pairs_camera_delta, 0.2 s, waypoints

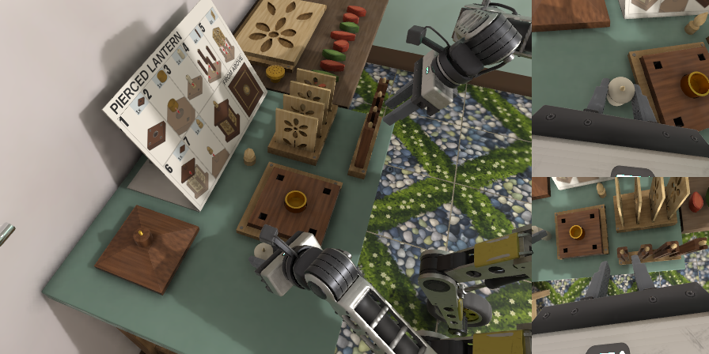R 247 -131 767, -50 40 77, 26 -78 57, 36. L -5 150 763, -48 3 87, 71 -57 41, 36. Base. Camera 746, -2 -60 -80

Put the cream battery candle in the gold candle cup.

R: position x=+0 y=+0 z=+0 rotation rx=-0.1 ry=-0.3 rz=+0.2 | L: position x=+0 y=-20 z=-10 rotation rx=+0.1 ry=+0.4 rz=+0.7 grip=-36 | base forward=+0 left=+0 turn_left=+0.0
